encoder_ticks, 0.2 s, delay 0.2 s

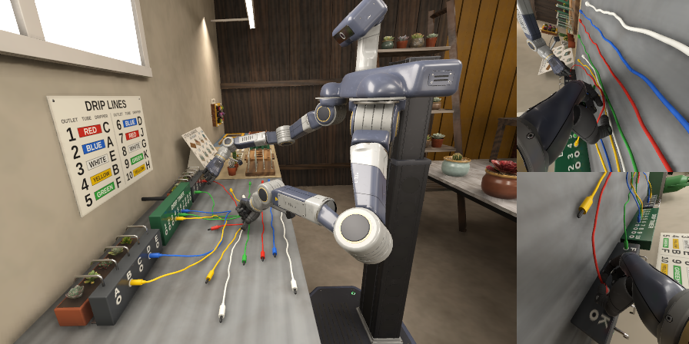R joints 47 66 -76 40 106 -55 -132, 677 -360 34, 67 -13 -74, 0 99 -17, 0, tips 19 35 106, 20 53 109, 7 45 62, -10 42 56, -22 42 51. L joints 61 47 -108 105 45 -38 -51, 458 58 7, 59 0 -81, 0 100 0, 10, tips 17 -29 107, 18 -65 107, 7 -43 74, -10 -41 63, -21 -39 59. Torso joints 561. Base. Camera 366 846 458, 3 -95 -30, -100 -2 -4
2581,2803,1188,2506,3259,1417,542,0,19,35,106,20,53,109,7,45,62,-10,42,56,-22,42,51,2743,2586,823,3242,2555,1616,1472,10,17,-29,107,18,-65,107,7,-43,74,-10,-41,63,-21,-39,59,561,0,0,2048

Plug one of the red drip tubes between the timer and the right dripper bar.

2574,2804,1191,2495,3262,1416,536,1,19,46,101,21,41,101,7,44,63,-11,42,56,-21,41,51,2735,2591,837,3245,2561,1602,1482,10,17,-29,106,18,-64,108,7,-44,74,-10,-40,66,-21,-39,60,561,0,0,2048
